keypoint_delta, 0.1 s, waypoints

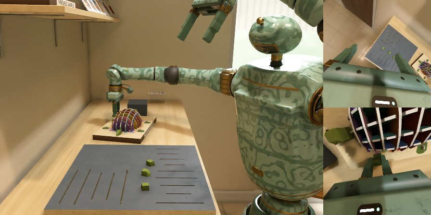R -226 432 1478, 0 100 1, -20 1 -98, 23. L 81 17 752, -48 85 -23, -43 0 90, 110. Base. Camera 490, 0 26 97, 100 -2 0

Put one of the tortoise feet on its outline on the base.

R500504498495500477505500523 L500500499 B499499500
